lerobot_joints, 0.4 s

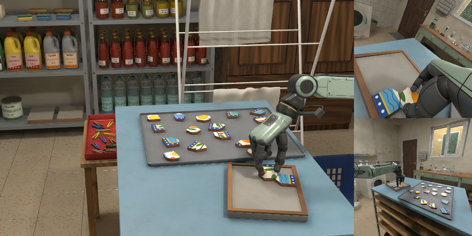R joints -2 16 78 18 -60 -19, 677 103 48, -3 12 -99, 94 33 1, 20, tips 20 29 149, 20 81 151, 8 54 76, -14 52 68. Torso joints 798. Base. Camera 1057 1369 758, -8 -92 -39, -100 8 1
{"j1.pos": -2.0, "j2.pos": 16.3, "j3.pos": 78.2, "j4.pos": 18.3, "j5.pos": -60.4, "j6.pos": -19.0, "grip.pos": 17, "thumb_x.pos": 19.5, "thumb_y.pos": 29.0, "thumb_z.pos": 148.9, "index_x.pos": 20.0, "index_y.pos": 81.1, "index_z.pos": 150.6, "middle_x.pos": 8.1, "middle_y.pos": 54.1, "middle_z.pos": 75.9, "ring_x.pos": -13.8, "ring_y.pos": 51.7, "ring_z.pos": 67.7, "t1.pos": 798.2, "forward.pos": 0.0, "left.pos": 0.0, "turn_left.pos": 0.0}

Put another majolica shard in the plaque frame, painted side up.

{"j1.pos": -1.9, "j2.pos": 16.1, "j3.pos": 78.5, "j4.pos": 18.3, "j5.pos": -60.5, "j6.pos": -19.2, "grip.pos": 4, "thumb_x.pos": 20.5, "thumb_y.pos": 44.0, "thumb_z.pos": 145.9, "index_x.pos": 22.5, "index_y.pos": 66.6, "index_z.pos": 146.6, "middle_x.pos": 8.1, "middle_y.pos": 54.1, "middle_z.pos": 77.4, "ring_x.pos": -13.8, "ring_y.pos": 50.7, "ring_z.pos": 70.6, "t1.pos": 798.2, "forward.pos": 0.0, "left.pos": 0.0, "turn_left.pos": 0.0}
